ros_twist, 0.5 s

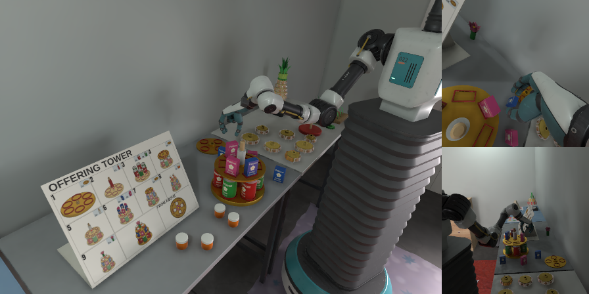R 573 -322 205, -1 2 -100, 52 -85 -2, 37, tips 15 21 124, 24 73 126, 6 73 125, -10 41 66, -21 39 60. Base. Camera 1135 524 721, -45 -74 -50, -87 49 6

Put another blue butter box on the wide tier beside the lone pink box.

twist: {linear: {x: -0.017, y: -0.049, z: -0.038}, angular: {x: -0.01, y: -0.01, z: 0.70}}
gripper: {position: 0.037}
thumb: {thumb_x: 0.000, thumb_y: 0.000, thumb_z: 0.000}
index: {index_x: 0.000, index_y: 0.000, index_z: 0.000}
middle: {middle_x: 0.000, middle_y: 0.000, middle_z: 0.000}
ring: {ring_x: 0.000, ring_y: 0.000, ring_z: 0.000}
little: {little_x: 0.000, little_y: 0.000, little_z: 0.000}
cmd_vel: {linear: {x: 0.000, y: 0.000}, angular: {z: 0.000}}
